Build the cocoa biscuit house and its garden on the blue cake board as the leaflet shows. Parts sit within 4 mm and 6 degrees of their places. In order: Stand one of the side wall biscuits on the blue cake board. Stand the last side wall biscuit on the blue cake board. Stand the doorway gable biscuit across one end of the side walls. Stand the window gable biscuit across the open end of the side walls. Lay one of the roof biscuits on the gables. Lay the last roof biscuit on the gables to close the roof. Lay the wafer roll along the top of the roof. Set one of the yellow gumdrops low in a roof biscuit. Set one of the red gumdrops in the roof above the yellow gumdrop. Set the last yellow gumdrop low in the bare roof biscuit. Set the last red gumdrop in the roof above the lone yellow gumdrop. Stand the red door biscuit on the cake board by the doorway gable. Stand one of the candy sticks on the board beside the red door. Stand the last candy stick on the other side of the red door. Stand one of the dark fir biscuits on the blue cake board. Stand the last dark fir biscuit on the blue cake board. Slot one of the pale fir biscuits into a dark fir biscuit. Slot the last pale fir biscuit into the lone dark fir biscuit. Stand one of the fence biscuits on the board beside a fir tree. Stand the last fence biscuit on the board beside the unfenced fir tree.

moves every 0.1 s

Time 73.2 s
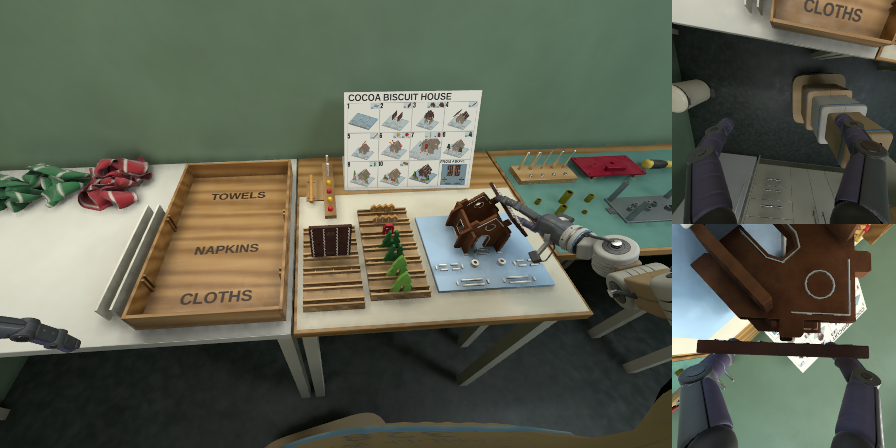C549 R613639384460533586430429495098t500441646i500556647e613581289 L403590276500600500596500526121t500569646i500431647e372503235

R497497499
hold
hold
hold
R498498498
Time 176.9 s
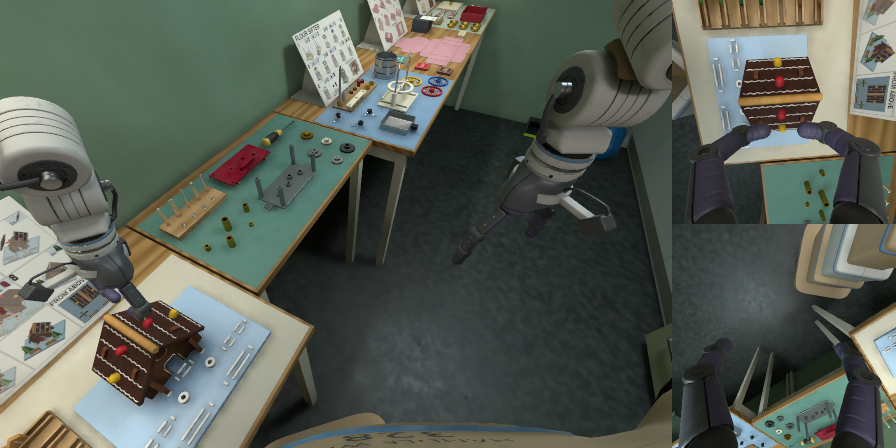C549 R562591319500600499407500463123t500430646i500570647e612507299 L412618304485597484412494547027t500522630i500478631e399522274

B453483508
B444480509
B440479510
B440479510
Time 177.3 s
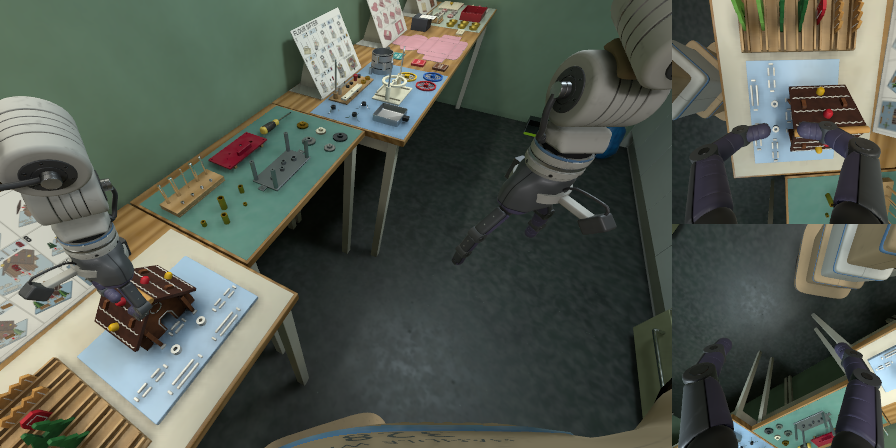C549 R562591320500600500407500463123t500430646i500570647e609507304 L411617305485598484412494547027t500522630i500478631e396522279

B440479510
B443480510
B449482509
B460486506
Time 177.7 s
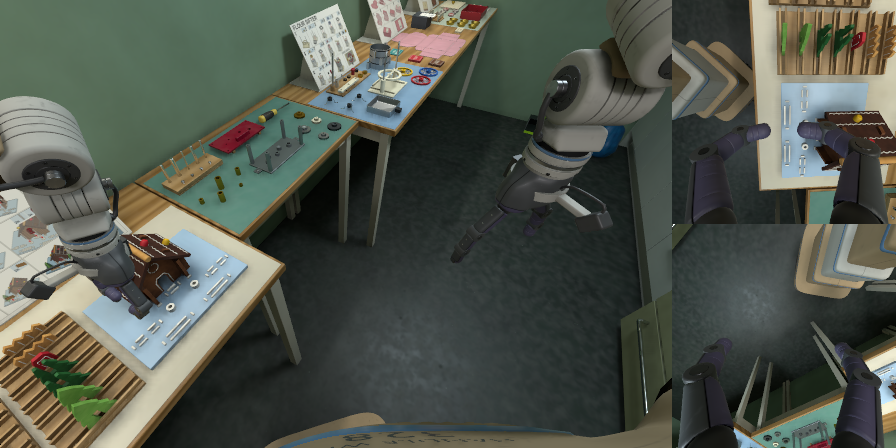C549 R562591321500600500407500463123t500430646i500570647e608507305 L411617306485598484412494547027t500522630i500478631e397522280

B470489505
B482493503
hold
hold
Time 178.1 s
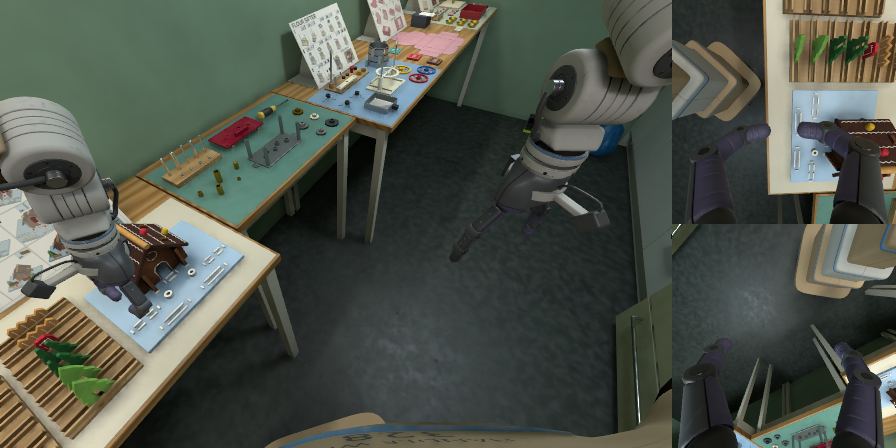C549 R561591321500600500407500463123t500430646i500570647e609507303 L411618306485597484412494547027t500522630i500478631e398523277

hold
hold
hold
Lt500501502i500499501
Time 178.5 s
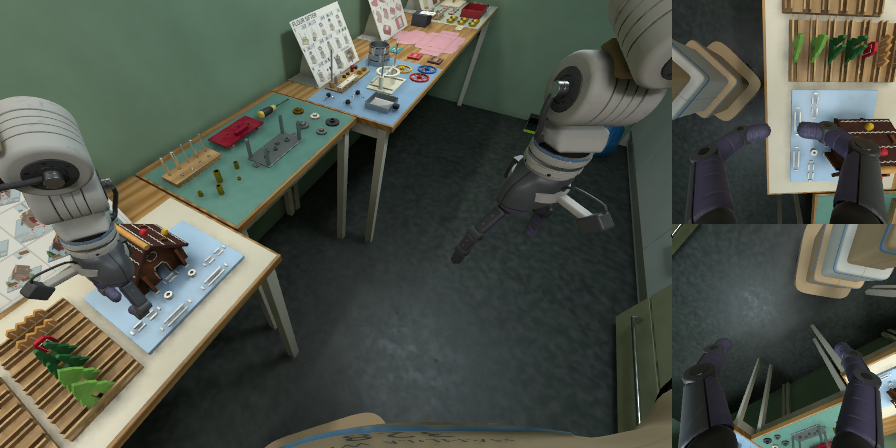C549 R562591320500600500407500463123t500430646i500570647e610507302 L411618305485598484412494547027t500522630i500478631e398522276

Lt500509509i500490509
Lt500525515i500472516
L499500499t500538514i500458514
Lt500537507i500464507
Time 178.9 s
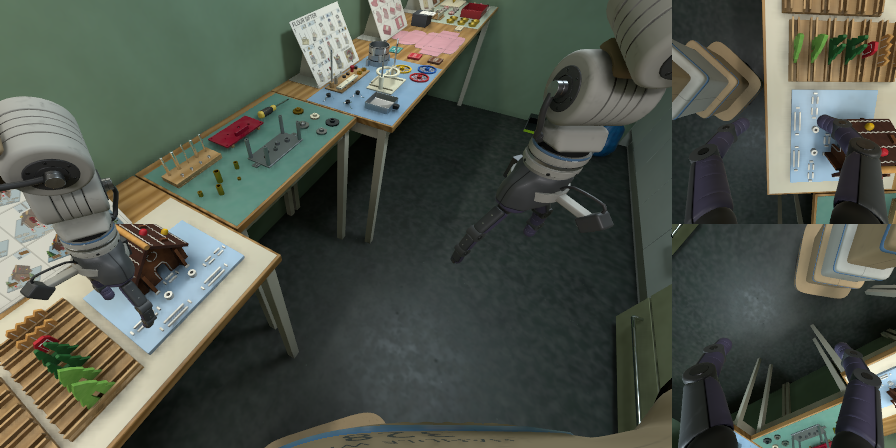C549 R562591320500600500407500463123t500430646i500570647e610507302 L411618305485597484412494547095t500555647i500443648e398522276

Li500475499
Lt500514498
Li500495499
R499499499
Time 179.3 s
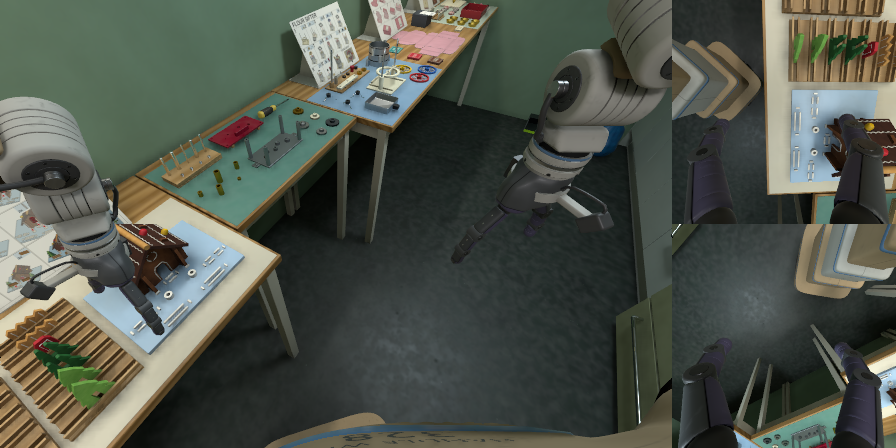C549 R562591320500600500407500463123t500430646i500570647e610507302 L411618306485598484412494547126t500574646i500426647e398522276

Lt500498500i500504500
L491501498500502500500t500487500i500512500
L481505496501504501500i500511500
L472507495502511502500t500490500i500511500
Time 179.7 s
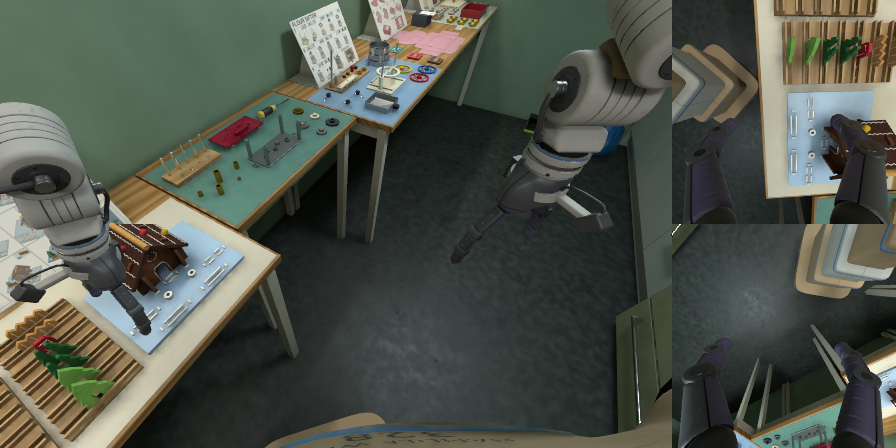C549 R562591320500600500407500463123t500430646i500570647e610507302 L407619305484597484413493549110t500564646i500437647e396523275

R499498498 L465508494503521504500t500493500i500511500
L462507493503528506500t500495500i500511500
L464507493503532508500t500495500i500511500
L465507493502533510500t500494500i500511500e483504488
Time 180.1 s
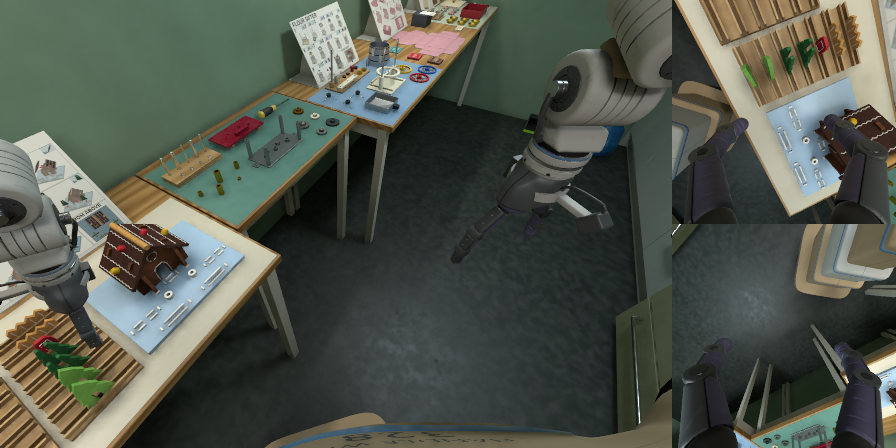C549 R562591320500600500407500463123t500430646i500570647e610507302 L391623303471596498443484581087t500555646i500451647e389522270

L465508493501533511500t500493500i500511500e479513486
L465510493499533512500t500492500i500511500e479514485
L466510493498532513500t500492500i500511500e481516485
L466511493497531515500t500492500i500510500e480522483
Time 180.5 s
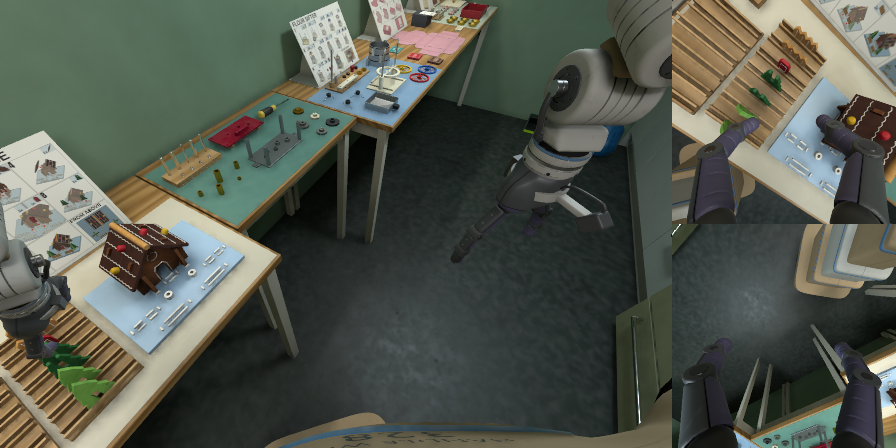C549 R562590320500600500407500463123t500430646i500570647e610507302 L376627301457589514490480598064t500545646i500464647e380527264

L466512492497531516500t500492500i500505500e479525481
L467514493496530517500t500492500i500504500e480527479
L468517494495529518500t500497500e481531476
L470521496495525517500t500497499i500508498e483531476
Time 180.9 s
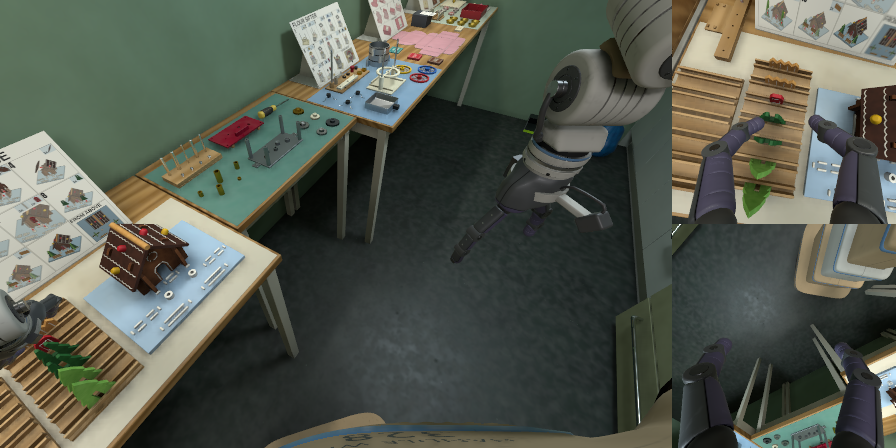C549 R562591320500600500407500463123t500430646i500570647e610507302 L364633300447581526530489595052t500537646i500469647e372538255

L471524497496521515500t500495500i500501500e486527476
L477522499498514511500t500495500i500499500e490523480
L486517500499507506500t500495500e496518488
L494510500e499510495
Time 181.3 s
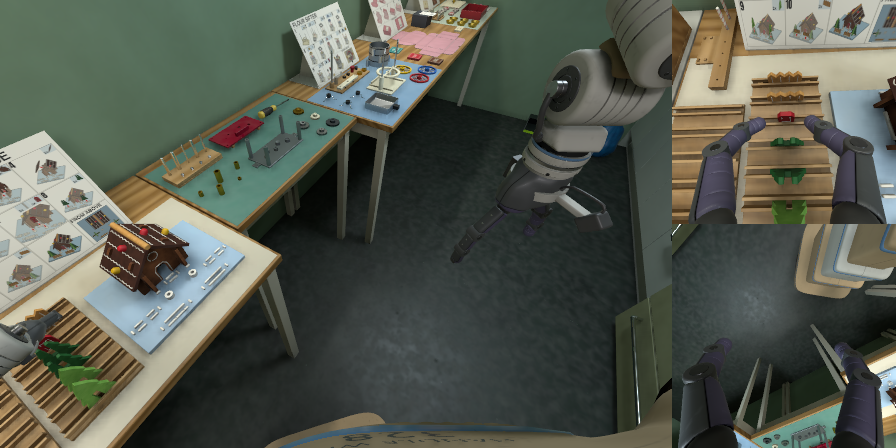C549 R562591320500600500407500463123t500430646i500570647e611508302 L353643300441573534551501586044t500531646i500470647e368548247

L499503500e499504498
hold
hold
hold
hold
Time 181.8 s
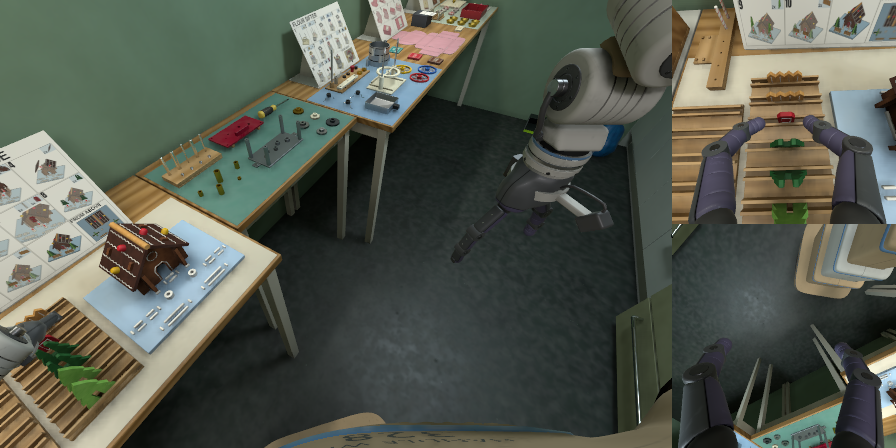C549 R562590320500600500407500463123t500430646i500570647e610507302 L353643300441573535551500586044t500531646i500470647e368549246

hold
L503499500
hold
hold
hold
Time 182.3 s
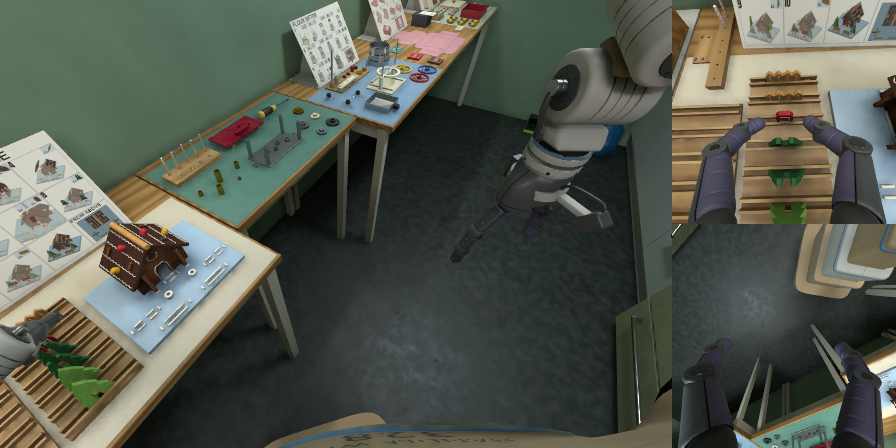C549 R562590320500600500407500463123t500430646i500570647e610507302 L354643300441573535551500586044t500531646i500470647e368549247

L496509502
L492520504e503514501
L491526505e505519502
L492525505
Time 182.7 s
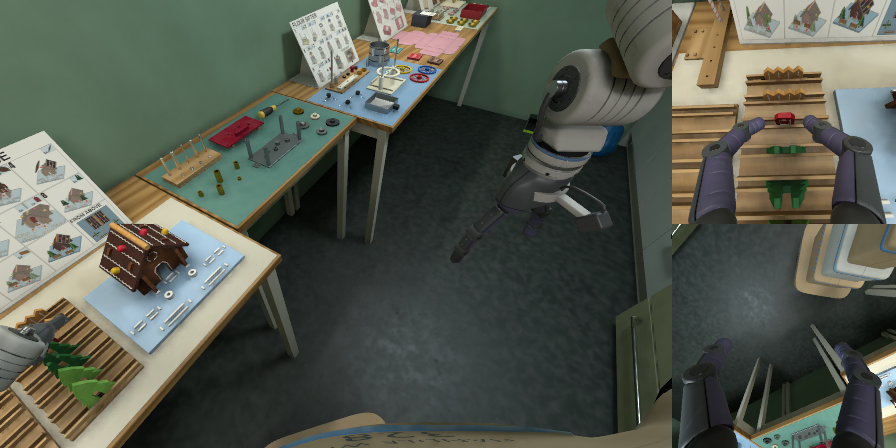C549 R562591320500600500407500463123t500430646i500570647e610507302 L351651302441573534551500586044t500531646i500470647e370554247

L493520504
L496513502
L498506500
L500501499
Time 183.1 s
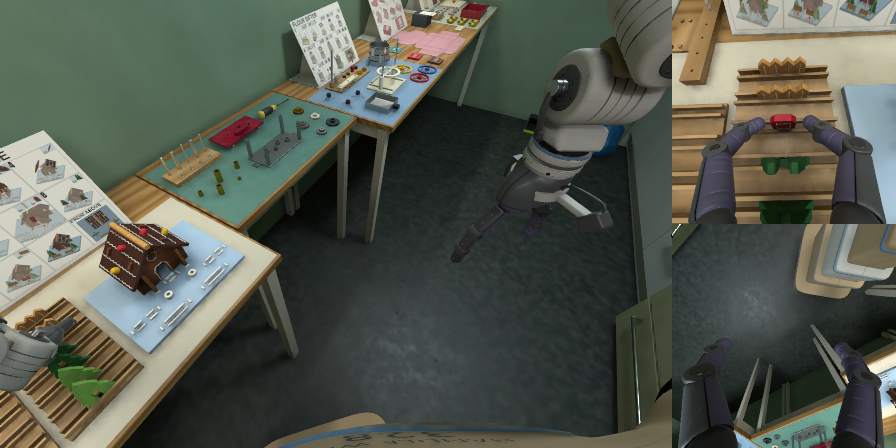C549 R562590320500600500407500463123t500430646i500570647e610507302 L348657303441573535551500586044t500531646i500470647e372558249

hold
hold
Lt500494500i500506500
Lt500488500i500512500
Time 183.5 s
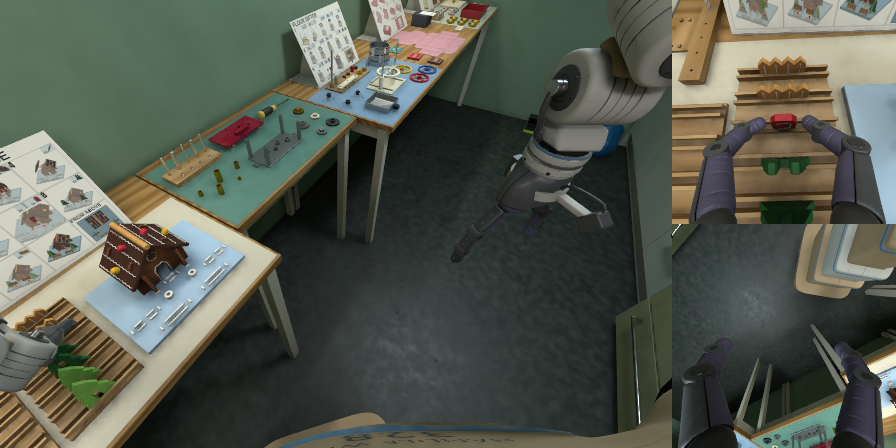C549 R562590320500600500407500463123t500430646i500570647e610507302 L348657303441573535551500586037t500527646i500473647e372558249

Lt500488500i500512500
Lt500497499i500505499
Lt500496498i500509497
Lt500492496i500514494
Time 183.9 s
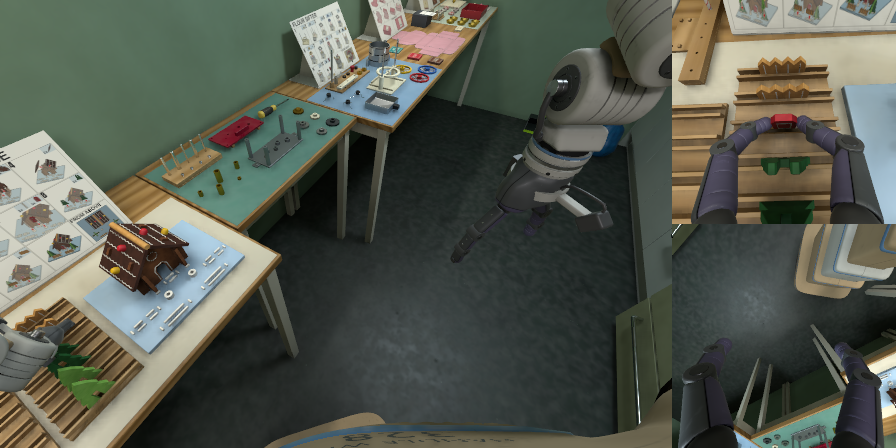C549 R562590320500600500407500463123t500430646i500570647e610507302 L348657303441573535551500586026t500522646i500479646e372558249

L501496499t500490497
L501486499t500490497i500513496
L501473500
L502458504
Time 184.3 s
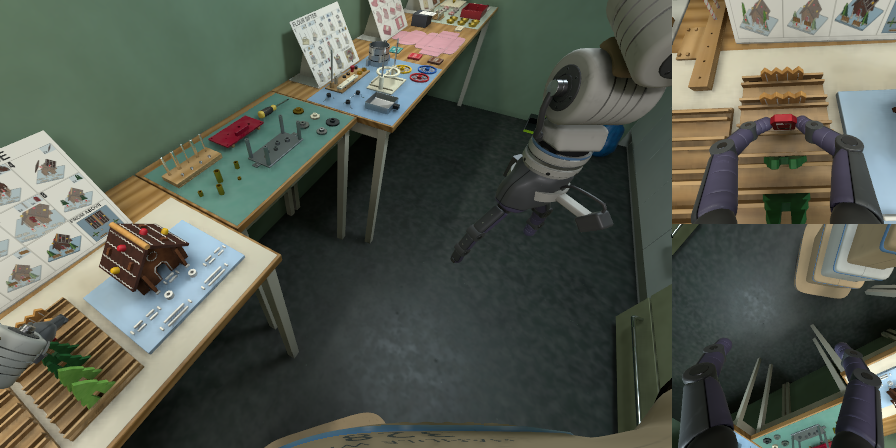C549 R562590320500600500407500463123t500430646i500570647e610507302 L349652303441573535551500586025t500521645i500479646e370555247

L506448511
L515446520
L524450528
L535460532
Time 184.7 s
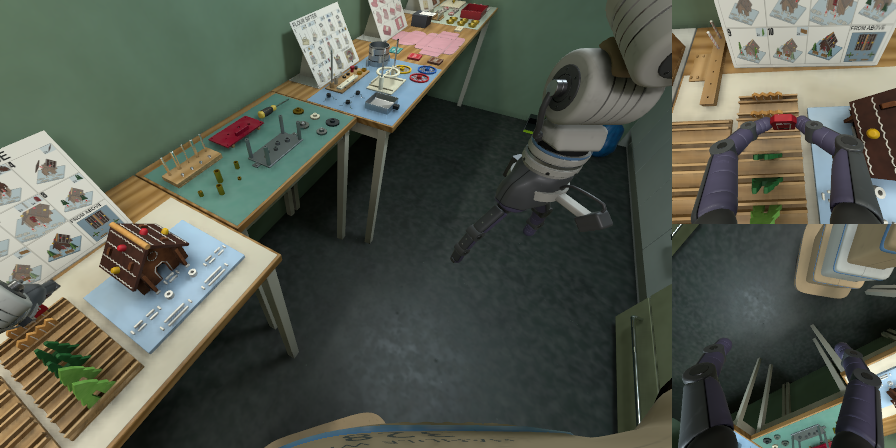C549 R562590320500600500407500463123t500430646i500570647e610507302 L356629313442573536552499586025t500521645i500479646e370546250

L544470532500499500500
L552481529e540489550
L557490527e551484554
L560498524e561483553
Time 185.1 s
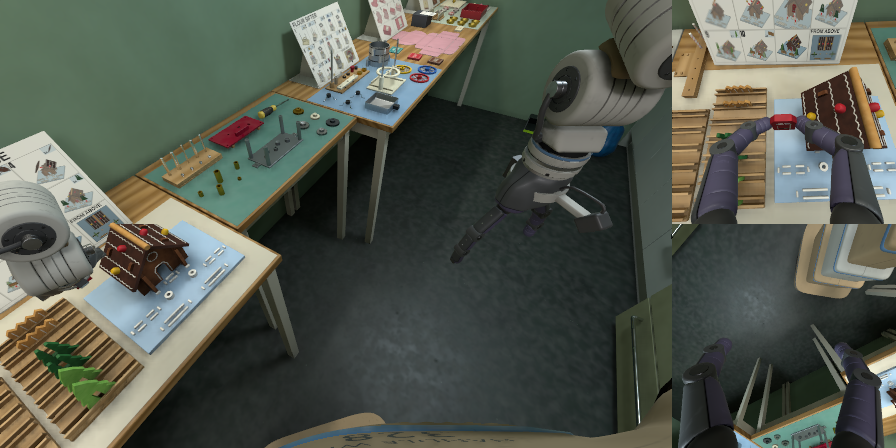C549 R562591320500600500407500463123t500430646i500570647e610507302 L378624325442573536551499586025t500521645i500479646e384541268

L560506521e565493543
L556514519500500502500e565507533
L552524518501500503500
L540535519502500503500
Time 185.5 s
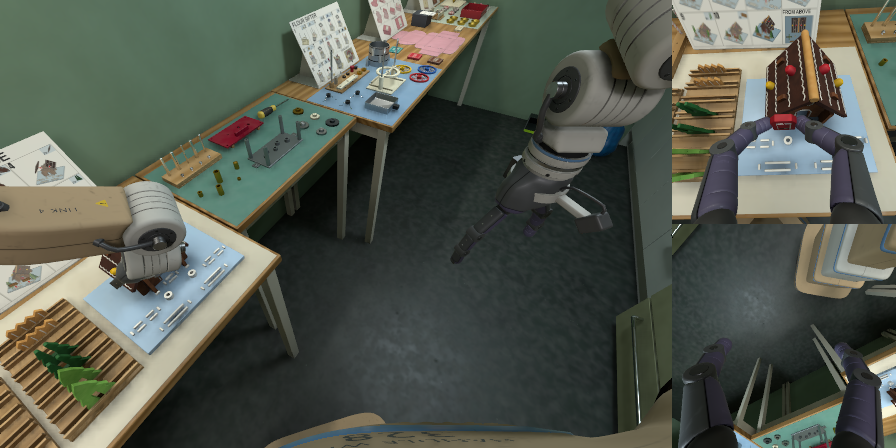C549 R562591320500600500407500463123t500430646i500570647e610507302 L400632334439571536551500586025t500521645i500479646e410544283

L524542520502500502500
L504545522e533547496
L488541522502501501500e520547489
L480531516e511538488
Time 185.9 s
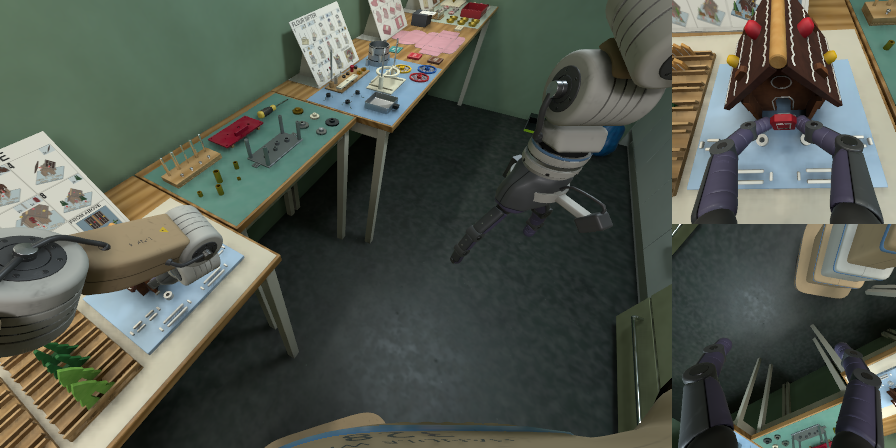C549 R562591320500600500407500463123t500430646i500570647e609507302 L402648343438569536550500586025t500521645i500479646e426562282

L481519509e507525491
L488508504e503513495
Le500506498
hold
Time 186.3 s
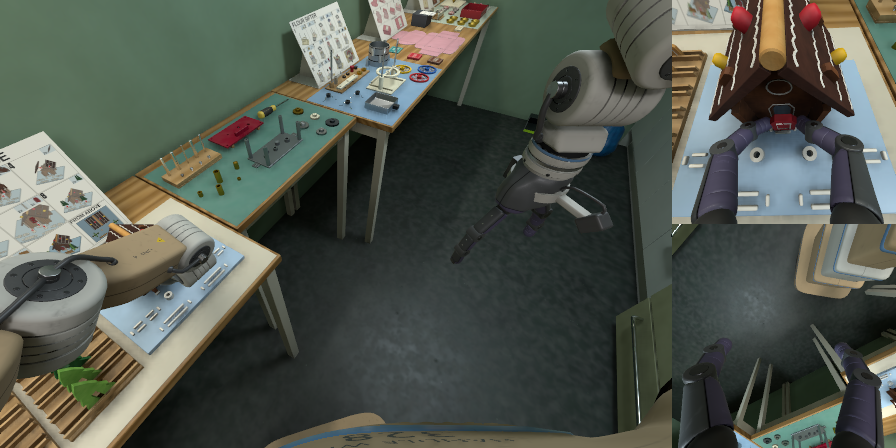C549 R562591320500600500407500463123t500430646i500570647e610507302 L397653346438569537551500586025t500521645i500479646e428569280

hold
hold
hold
L498497497
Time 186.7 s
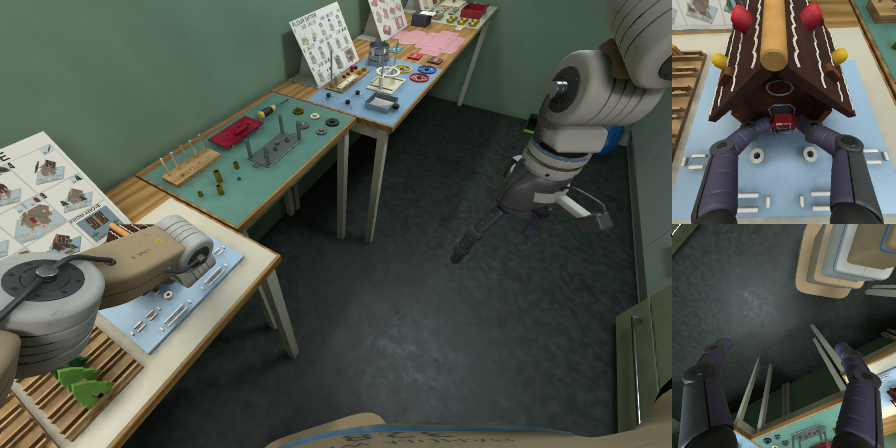C549 R562591320500600500407500463123t500430646i500570647e610507302 L397653346438569537551499586025t500521645i500479646e427568280

L497497496
hold
L498498497
hold
hold
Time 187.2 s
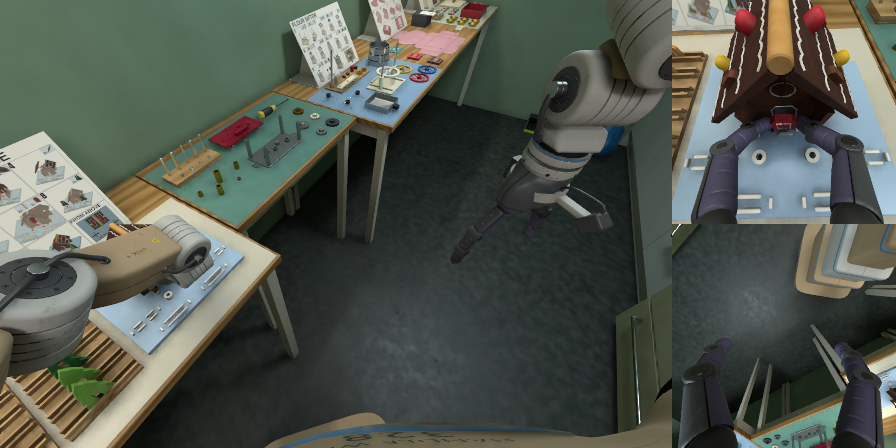C549 R562591320500600500407500463123t500430646i500570647e610507302 L396653346438569537551499586025t500521645i500479646e426568280

hold
L500500499500499501500
L500502499
L501503498500500501500e509510496
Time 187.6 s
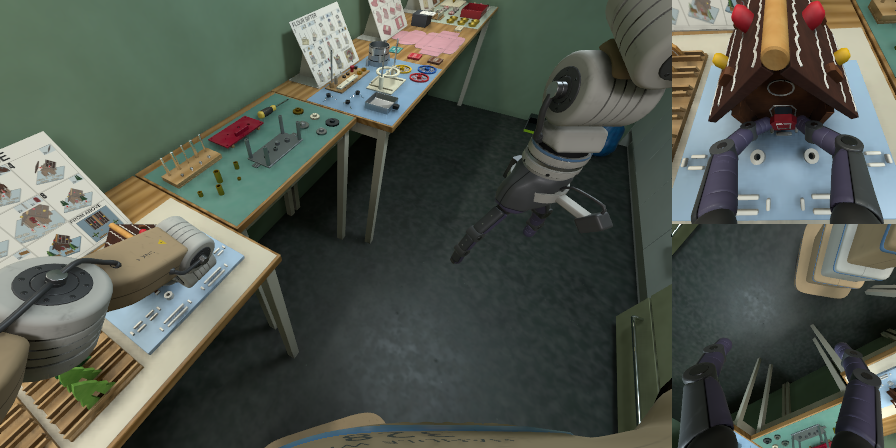C549 R562591320500600500407500463123t500430646i500570647e610507302 L397654346437568537550500586025t500521645i500479646e429570280

L499503497e503508497
L498503497e505507497
L499502497e507507497
L500503497e507507496
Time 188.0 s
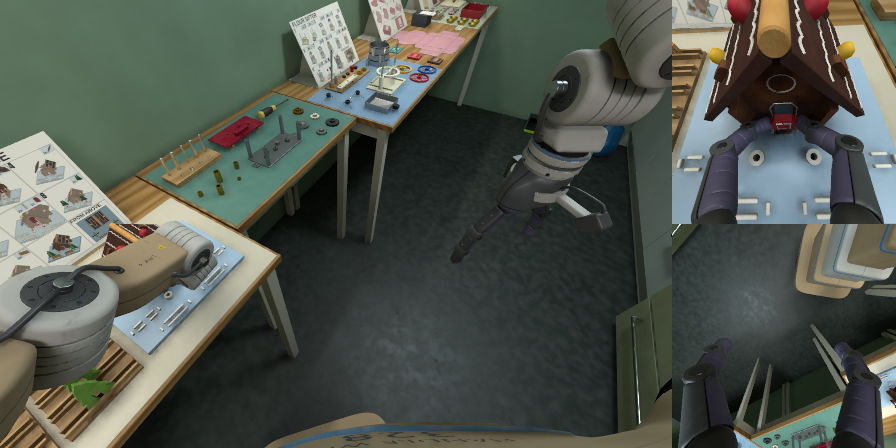C549 R562591320500600500407500463123t500430646i500570647e610507302 L396656346436568537550501586025t500521645i500479646e430572278

L500503497e506506497
L499501497e504505498
Le502503499
hold
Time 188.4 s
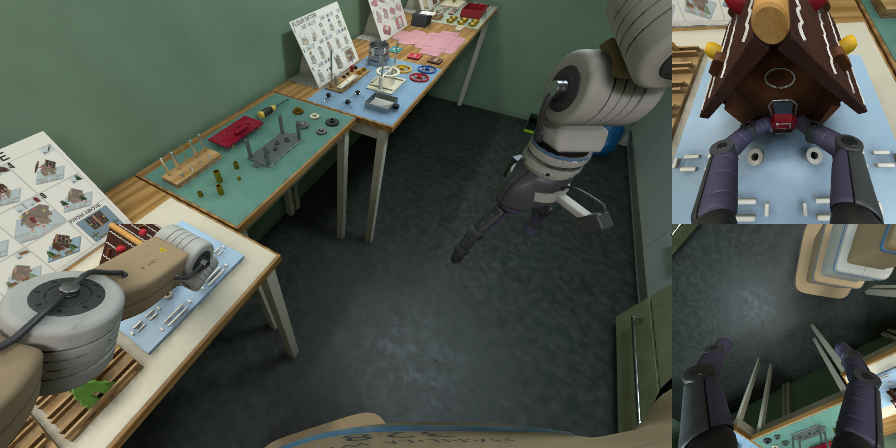C549 R562591320500600500407500463123t500430646i500570647e610507302 L396657346436568537551500586025t500520645i500479646e431573278

hold
L499498497500500500500t500493498i500512496
Lt500497499i500505499
Lt500501500i500499500e499501499
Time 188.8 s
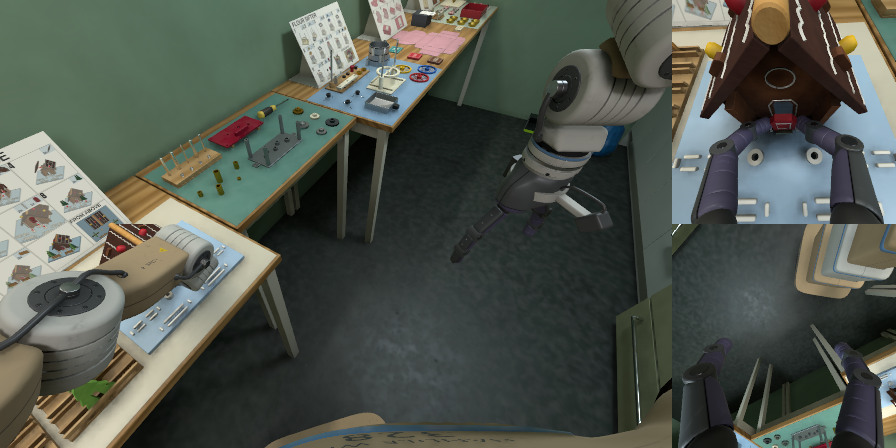C549 R562591320500600500407500463123t500430646i500570647e610507302 L396657346436568537551501586026t500521646i500478646e432573278

Lt500503500i500497500
Lt500505500i500495500
Lt500506500i500495500
L499497498t500504500
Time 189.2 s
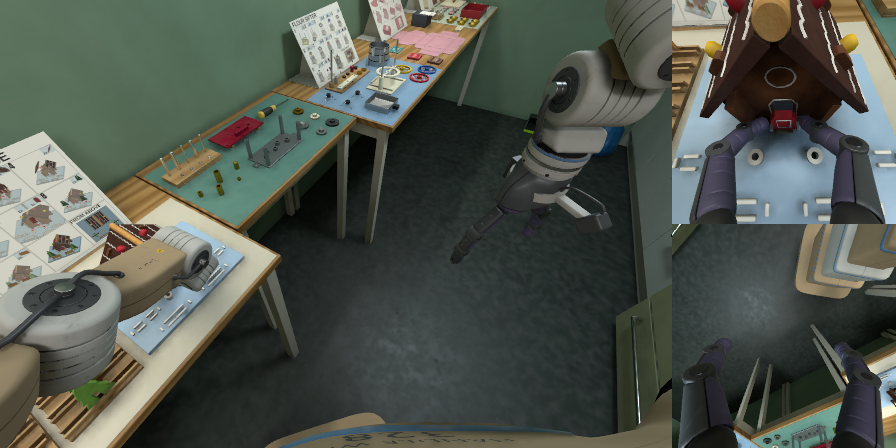C549 R562591320500600500407500463123t500430646i500570647e610507302 L396657346436568537550501586037t500527646i500473647e431574278

hold
hold
hold
hold
